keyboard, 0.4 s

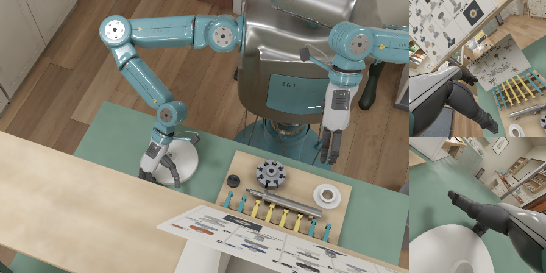R -185 1384 676, -6 100 -7, -63 -9 -77, 0, tips 106 44 72, 19 53 124, 3 52 125. L 243 985 577, 0 100 0, 11 0 99, 96, tips 15 12 123, 21 -106 124, 4 -106 125. Base. Camera 1400, -2 86 51, 100 2 0

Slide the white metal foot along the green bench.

R> a11 s15
